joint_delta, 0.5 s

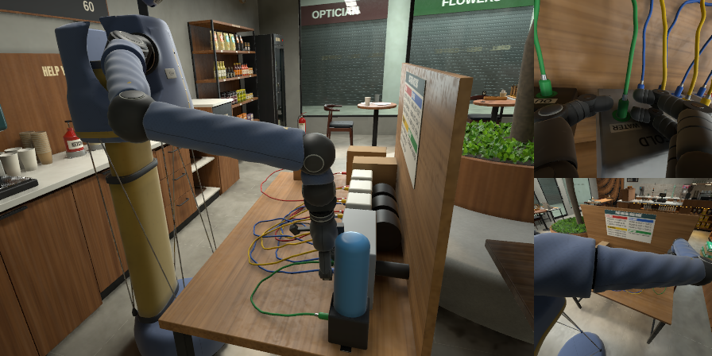R joints 57 60 -64 63 -74 3 3, 798 -650 103, 10 27 -96, 7 96 28, 27, tips 0 -26 159, 15 24 160, -15 23 159. Torso joints 929. Base. Camera 766 -1424 637, -15 93 -34, 99 14 -5

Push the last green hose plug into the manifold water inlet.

R500500500501499500501499t500500499i500500500m500501501 B500500500
